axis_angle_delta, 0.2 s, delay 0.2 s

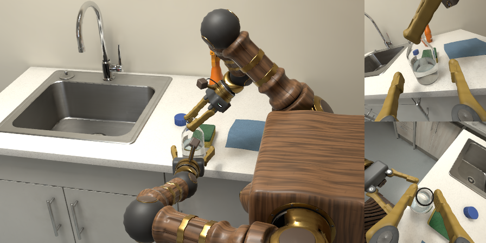R 386 -377 137, 69 30 -66, 40 -92 0, 35. L 375 -329 62, 13 -98 -17, -99 -13 0, 100. Camera 35 882 927, 25 -82 -52, -97 -25 -6

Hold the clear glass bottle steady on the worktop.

right position: -0.1 0.0 -0.2; rotation: 0.39 0.68 0.61 0.1; gripper: 0.0
left position: 0.7 -4.9 -0.4; rotation: 0.82 0.53 0.20 0.3
